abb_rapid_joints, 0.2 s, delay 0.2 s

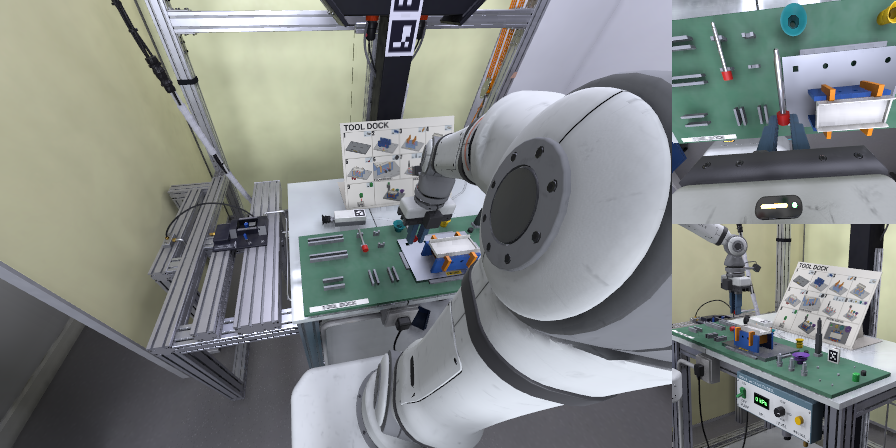R joints 23 -7 126 0 61 -23, 365 -128 127, 1 0 -100, 0 -100 0, 17. Torso joints 386. Camera 4 136 562, 71 -12 -69, -16 -99 0
MoveAbsJ [22.9,-7.0,126.3,0.3,60.5,-23.1], vmax, fine, tool0;
g_MoveTo 16.5;
Set_torso [386.5];

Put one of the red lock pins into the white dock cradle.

MoveAbsJ [43.1,-11.5,130.7,-0.3,60.8,-43.0], vmax, fine, tool0;
g_MoveTo 0.0;
